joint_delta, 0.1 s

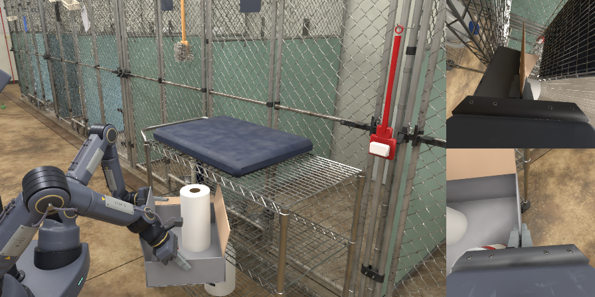R joints -27 46 9 97 -77 34 -101, 554 49 644, 59 11 -80, 19 -98 0, 4. L joints 68 35 -4 119 97 90 -72, 384 455 656, 98 -19 8, -4 21 98, 3. Torso joints 200. Camera 758 -886 1371, -9 94 -33, 100 9 0

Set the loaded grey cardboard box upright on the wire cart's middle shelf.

R509568528379550530415496 L475522515419530469550497
